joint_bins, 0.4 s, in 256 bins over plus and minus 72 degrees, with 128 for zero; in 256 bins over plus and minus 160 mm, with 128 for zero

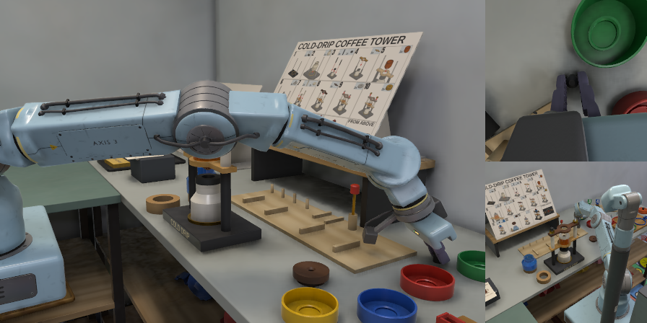R joints 36 78 32 38 -51 46 -1, 784 -368 817, 46 -20 -86, -40 -92 0, 16. Torso joints 501. Camera 115 -840 1146, 48 85 -21, 87 -49 0

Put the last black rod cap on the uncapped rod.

134 114 130 153 121 121 144 33 128
